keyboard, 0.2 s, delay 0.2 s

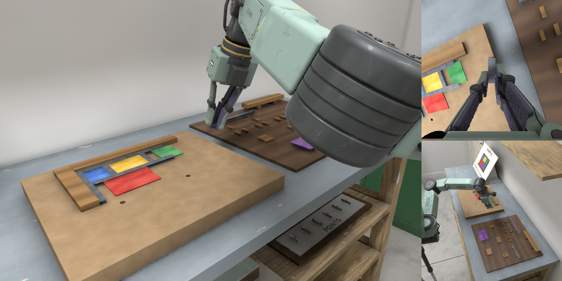R 2 216 647, -30 94 17, 92 24 31, 11. Base. Camera 313, -1 39 92, 100 3 0

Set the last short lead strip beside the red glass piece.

> a23 f1 s40 i1 q7 x11
